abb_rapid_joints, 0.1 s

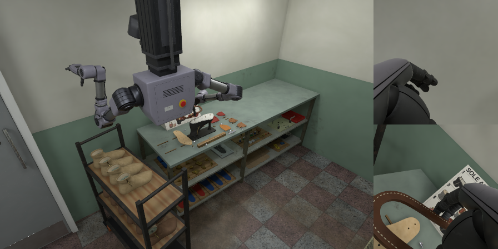R joints -35 61 119 45 -33 6, 363 -412 266, 4 2 -100, 92 39 4, 79, tips 15 -3 125, 24 90 125, 5 93 125, -12 42 56, -28 40 51. L joints 44 12 138 1 -105 0, 514 339 734, 63 20 -75, -77 -1 -64, 96, tips 15 12 123, 26 -105 124, 5 -106 125, -16 -106 122, -40 -102 103. Torso joints 718. Base. Camera -1024 551 1232, 70 -47 -54, -57 -82 -3
T_ROB_R: MoveAbsJ [-34.9,60.8,119.1,45.1,-32.9,6.2], vmax, fine, tool0;
T_ROB_R: g_MoveTo 79.4;
T_ROB_R: Set_thumb [14.6,-2.8,125.0];
T_ROB_R: Set_index [24.5,90.3,125.5];
T_ROB_R: Set_middle [5.0,92.8,125.3];
T_ROB_R: Set_ring [-11.7,42.0,56.2];
T_ROB_R: Set_little [-27.7,39.9,50.8];
T_ROB_L: MoveAbsJ [43.9,12.4,138.0,0.7,-105.1,0.4], vmax, fine, tool0;
T_ROB_L: g_MoveTo 96.0;
T_ROB_L: Set_thumb [15.0,12.0,123.1];
T_ROB_L: Set_index [25.9,-105.4,124.4];
T_ROB_L: Set_middle [5.0,-106.2,125.3];
T_ROB_L: Set_ring [-16.1,-106.3,121.7];
T_ROB_L: Set_little [-39.7,-102.0,103.2];
Set_torso [718.5];
Set_base [0.0,0.0,0.0];

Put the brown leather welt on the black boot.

T_ROB_R: MoveAbsJ [-38.8,63.5,115.7,33.0,-27.8,24.6], vmax, fine, tool0;
T_ROB_R: g_MoveTo 64.6;
T_ROB_R: Set_thumb [15.7,20.7,126.3];
T_ROB_R: Set_index [23.5,79.4,125.7];
T_ROB_R: Set_middle [5.0,80.9,124.4];
T_ROB_R: Set_ring [-11.6,42.6,55.6];
T_ROB_R: Set_little [-27.3,39.2,51.3];
T_ROB_L: MoveAbsJ [44.0,12.3,138.0,0.6,-105.1,0.3], vmax, fine, tool0;
Set_base [0.1,-0.1,0.0];
